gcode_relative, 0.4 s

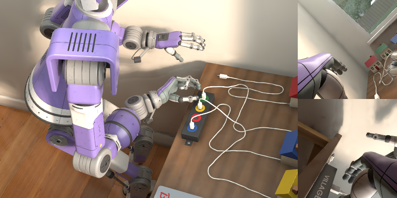R 329 48 65, 98 -17 -7, 18 98 11, 33, tips 15 23 124, 24 71 125, 7 71 125, -10 40 66. L 317 192 118, 70 2 -71, -70 21 -69, 96, tips 15 12 123, 21 -106 124, 4 -106 125, -13 -107 122. Base. Camera 383 -972 1260, -14 64 -76, 99 4 -15

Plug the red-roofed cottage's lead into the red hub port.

T1 G91 G1 X10.8 Y5.1 Z44.0 A2.6 B14.0 C-0.1 S32.6
T1 M100 (middle) 0.3 0.2 1.0
